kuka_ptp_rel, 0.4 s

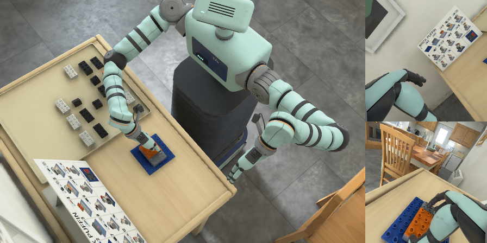R joints 72 24 -49 80 121 -90 7, 461 65 897, -35 3 -94, 7 100 0, 43, tips 14 2 99, 13 77 101, 6 37 54. L joints 6 102 46 111 135 -112 67, 399 395 1183, 0 0 -100, -100 0 0, 81, tips 13 10 103, 18 -89 104, 3 -90 105. Torso joints 205. Base. Camera 876 514 2324, -36 -28 -89, -72 69 7

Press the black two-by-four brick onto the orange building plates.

R: PTP_REL {A1 2.29, A2 0.78, A3 0.34, A4 0.64, A5 2.13, A6 -1.11, A7 2.13}
R: GRIP(47.2)
R: SET_thumb({thumb_x -1.3, thumb_y -0.8, thumb_z 1.2})
R: SET_middle({middle_x 0.0, middle_y -0.2, middle_z 6.2})
L: PTP_REL {A1 0.00, A2 0.04, A3 -0.04, A4 -0.01, A5 -0.02, A6 0.06, A7 -0.03}
